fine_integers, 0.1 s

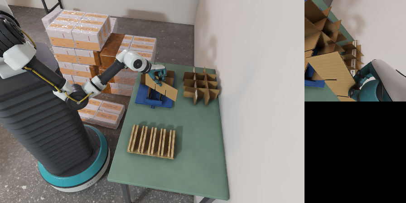R 559 -377 202, 20 -48 -85, 94 34 3, 0, tips 16 40 125, 24 53 126, 7 53 126, -10 43 56, -22 42 51. Base. Camera 67 -929 917, 40 51 -76, 81 -58 4
55866,-37735,20191,15348,21596,-3942,0,1569,3972,12471,2387,5318,12584,716,5268,12571,-976,4282,5612,-2190,4215,5072,0,0,0

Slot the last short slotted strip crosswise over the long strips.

57290,-34653,20413,13382,22727,-3275,0,1726,5359,11976,2223,4649,12338,610,4555,12235,-986,4304,5607,-2139,4169,5116,-1,8,-1
